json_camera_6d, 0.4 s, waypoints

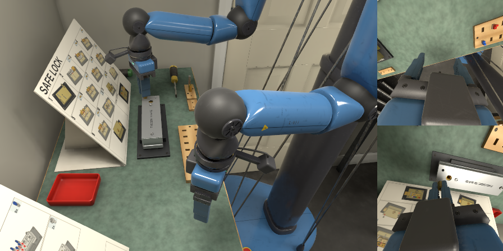R -145 -113 848, -2 74 67, 49 59 -64, 11. L 41 148 527, -2 74 67, 37 -61 70, 75. Base. Camera 575, 2 -74 -67
{"right": {"position": [-0.145, -0.113, 0.848], "rotation": [0.869, -0.319, 0.379, 0.495, 0.587, -0.640], "gripper": 0.011}, "left": {"position": [0.041, 0.148, 0.527], "rotation": [-0.927, -0.267, 0.264, 0.374, -0.613, 0.696], "gripper": 0.075}, "base": [0.000, 0.000, 0.000]}

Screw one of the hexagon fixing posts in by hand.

{"right": {"position": [-0.145, -0.114, 0.847], "rotation": [0.867, -0.320, 0.381, 0.497, 0.587, -0.639], "gripper": 0.026}, "left": {"position": [0.041, 0.148, 0.527], "rotation": [-0.927, -0.267, 0.263, 0.374, -0.613, 0.696], "gripper": 0.075}, "base": [0.000, 0.000, 0.001]}
